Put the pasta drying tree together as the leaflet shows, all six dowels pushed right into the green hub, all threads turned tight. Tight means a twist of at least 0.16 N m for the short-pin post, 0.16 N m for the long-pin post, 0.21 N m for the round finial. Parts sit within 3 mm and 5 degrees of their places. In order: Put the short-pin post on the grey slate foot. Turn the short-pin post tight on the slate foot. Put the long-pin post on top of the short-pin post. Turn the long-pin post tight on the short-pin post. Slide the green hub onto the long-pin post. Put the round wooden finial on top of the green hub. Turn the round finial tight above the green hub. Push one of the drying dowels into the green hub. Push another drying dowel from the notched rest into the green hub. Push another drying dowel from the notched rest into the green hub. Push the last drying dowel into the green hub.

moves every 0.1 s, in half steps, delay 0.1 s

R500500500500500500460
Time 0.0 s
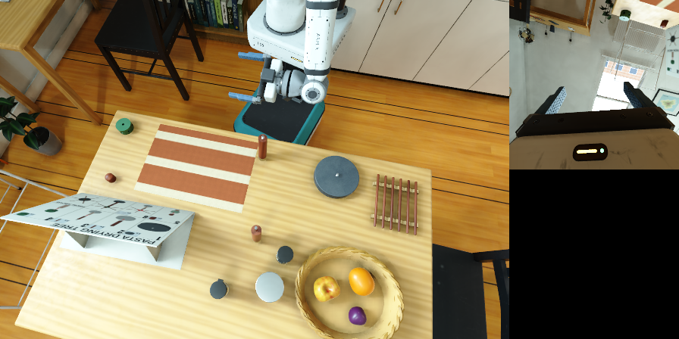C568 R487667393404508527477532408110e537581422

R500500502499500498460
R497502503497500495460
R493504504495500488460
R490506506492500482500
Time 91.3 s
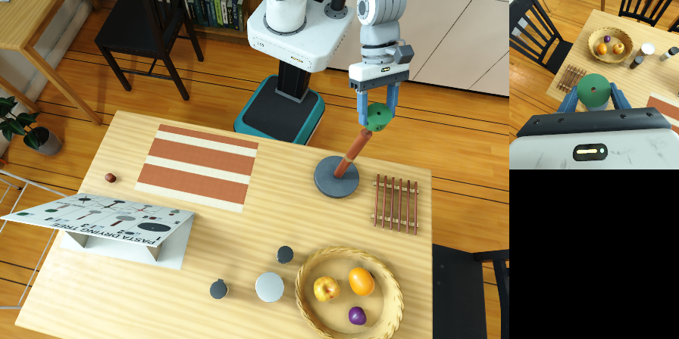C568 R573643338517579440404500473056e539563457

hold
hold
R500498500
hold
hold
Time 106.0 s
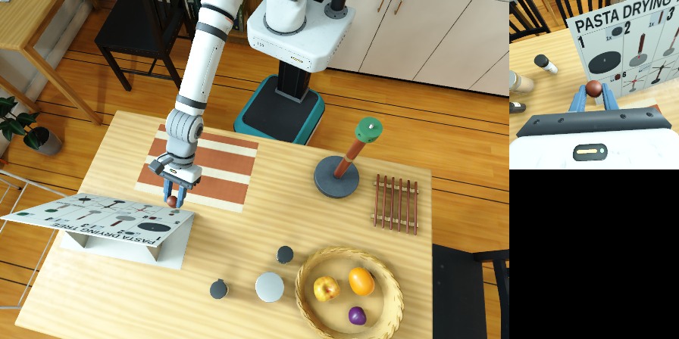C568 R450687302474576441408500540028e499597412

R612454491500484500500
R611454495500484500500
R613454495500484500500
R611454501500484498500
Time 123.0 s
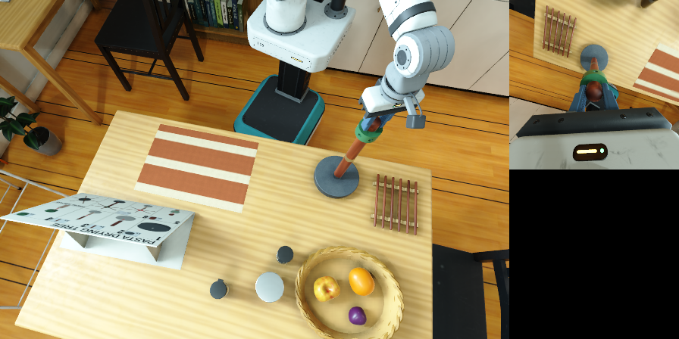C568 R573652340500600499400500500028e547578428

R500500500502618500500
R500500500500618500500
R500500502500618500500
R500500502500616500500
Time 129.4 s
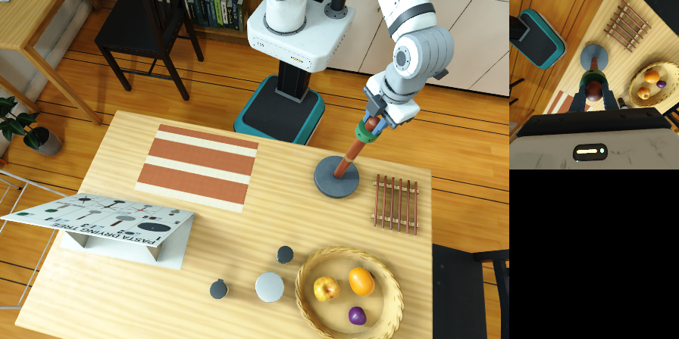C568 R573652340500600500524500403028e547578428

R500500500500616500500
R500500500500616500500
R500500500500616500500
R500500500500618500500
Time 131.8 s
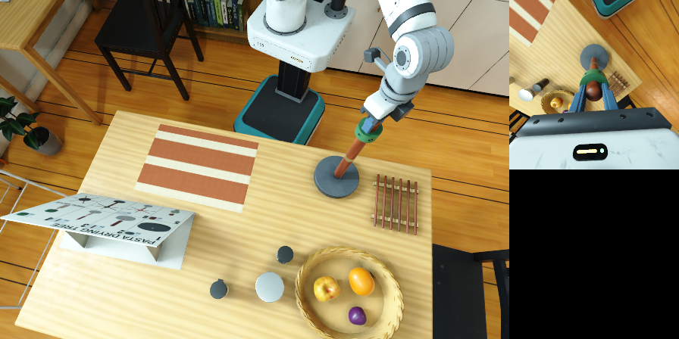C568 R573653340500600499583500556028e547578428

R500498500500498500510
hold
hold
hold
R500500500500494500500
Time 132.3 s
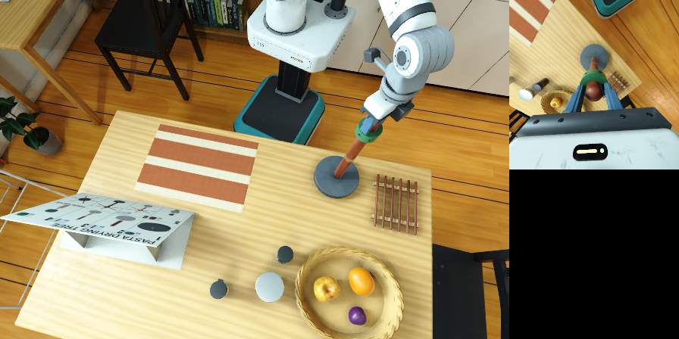C568 R573653340500600499582500557038e547578428

R500500500500456500500
R500500500500414500500
R500500500500388500500
R500500500500384500500
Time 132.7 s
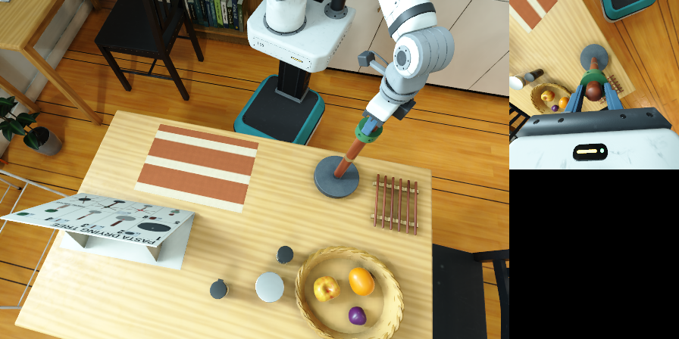C568 R573653340500600499555501583038e547578428

R500500500500384500500
R500500500500384500500
R500500502500382500500
R500500502500382500500
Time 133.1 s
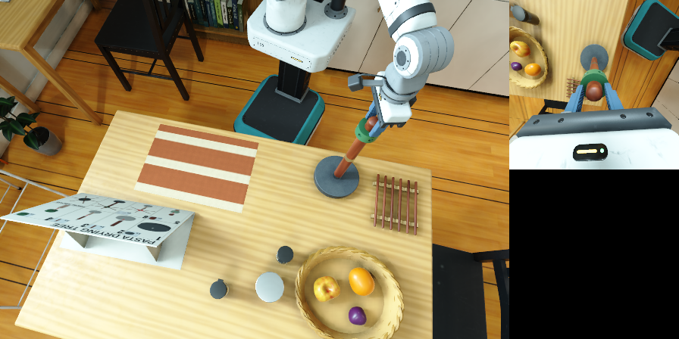C568 R573653340500600499478501598038e547578428

R500498500500384500500
R500498500500384500500
R500500500500384500500
R500500500500382500500
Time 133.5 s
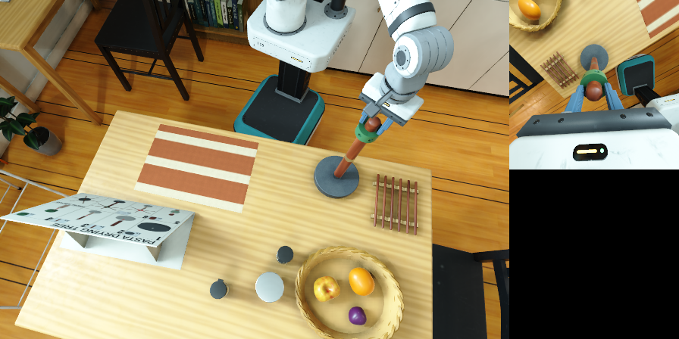C568 R573653340500600499414501552038e547578428

R500500500500382500500
R500500500500382500500
R500500500500384500500
R500500500500384500500
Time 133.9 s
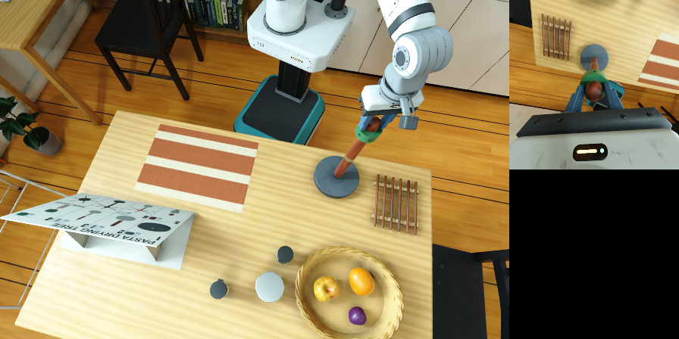C568 R573653340501600500404500473038e547578428

R500500500500384502500
R500500500500384502500
R500498502500382500500
R500498500500382500500
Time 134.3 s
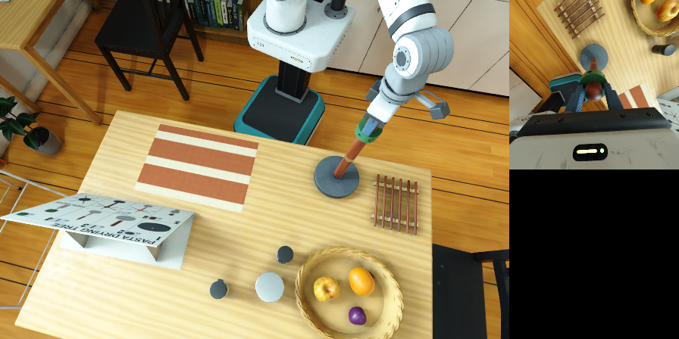C568 R573653340500600500452500412038e547578428

R500500500500384500500
R502500500500384500500
R500500500500384500500
R500500500500382500500
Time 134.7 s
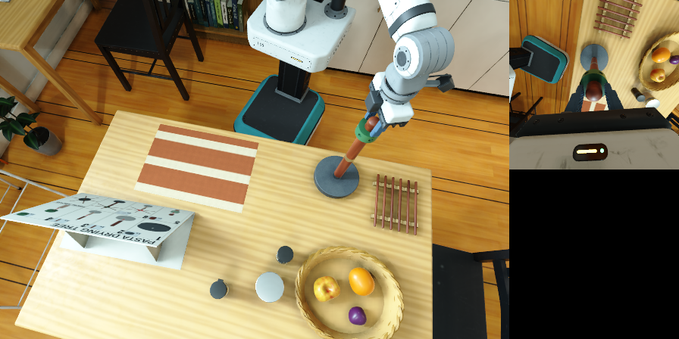C568 R573653340500600500530500405038e547578428

R500500500500382500500
R500500500500384500500
R500500500500384500500
R500498502500390498500
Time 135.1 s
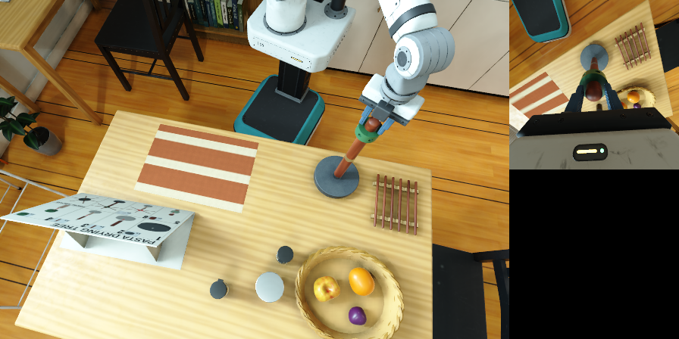C568 R573653340500600500590500456038e547578428

R500500502500428498500
R500500500500470500500
R500500500
R500498500500500500461
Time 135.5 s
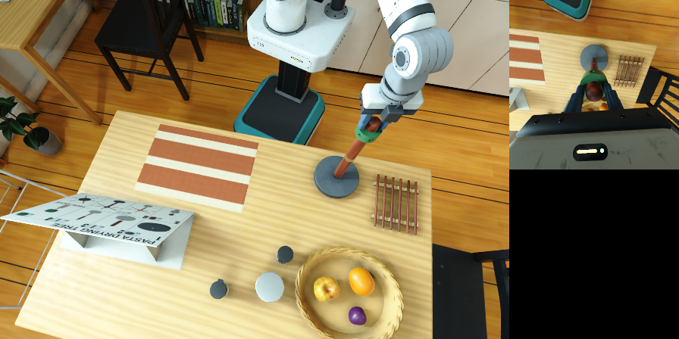C568 R573653340500600500600500497038e547578428

hold
hold
hold
hold
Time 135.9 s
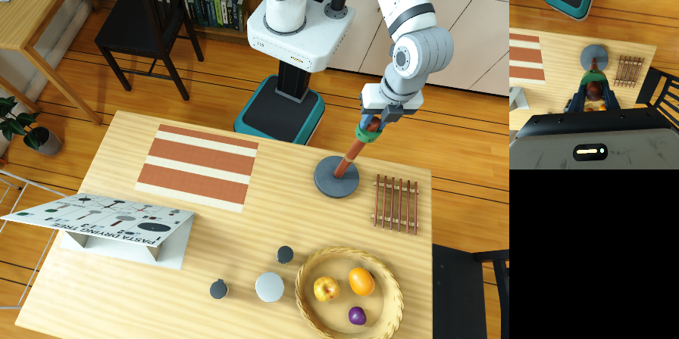C568 R573653340500600500600500497029e547578428

R500500500
R500500500500508500500
R500500500500544500500
R500500500500584500500
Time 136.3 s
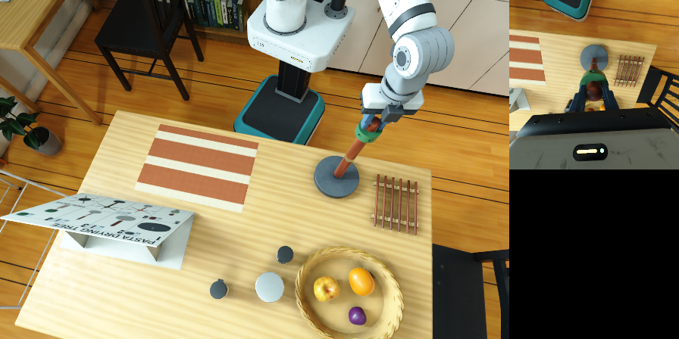C568 R573653340500600500599500486029e547578428

R500500500500608500500
R500500500500612500500
R500500500500614500500
R500500500500614500500
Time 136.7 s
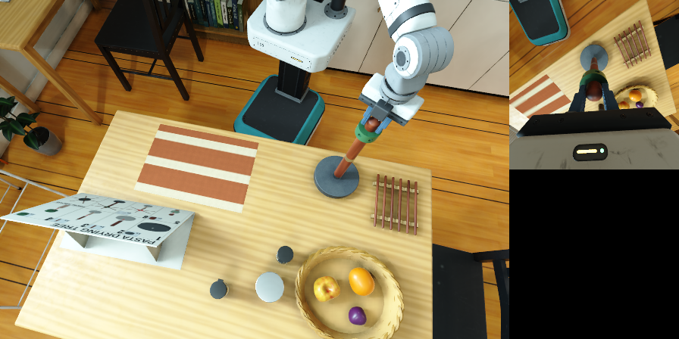C568 R573653340500600500562500422029e547578428

R500500500500614500500
R500500500500614500500
R500500500500614500500
R500500500500614500500
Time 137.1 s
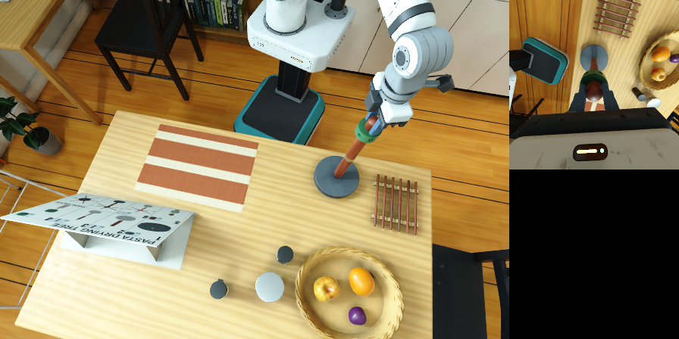C568 R573653340500600499489499401029e547578428

R500500500502614500500
R500500500502614500500
R500500502502614500500
R500500502500614500500
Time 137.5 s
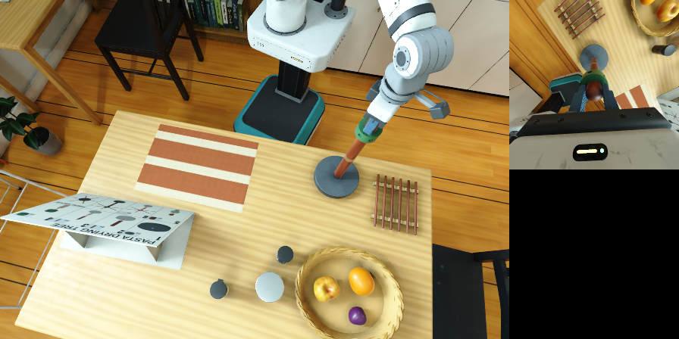C568 R573653340500600500422500438029e547578428

R500500500500614500500
R500500500500614500500
R500500500500614500500
R500500502500614500500
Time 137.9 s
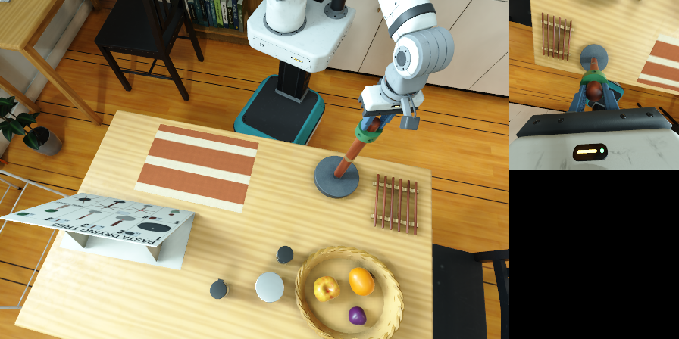C568 R573653340500600499401500511029e547578428

R500500500500614500500
R500500500500614500500
R500500500500614500500
R500500500500610500500
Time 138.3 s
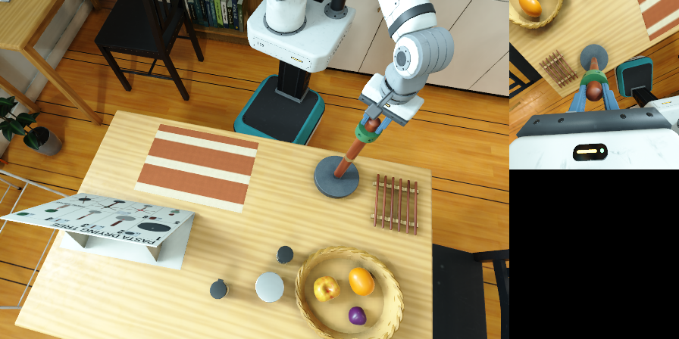C568 R573653340500600500438500578029e547578428

R500500500500588500500
R500500500500562500500
R500500502500546500500
R500500502500540500500
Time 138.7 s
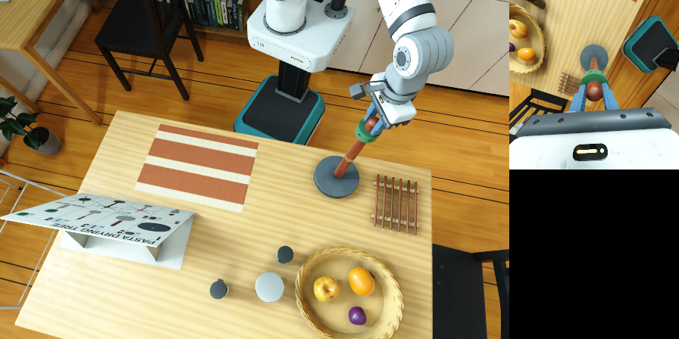C568 R573653340500600499483501598029e547578428

R500500500500526500500
R500500500500512500500
hold
hold
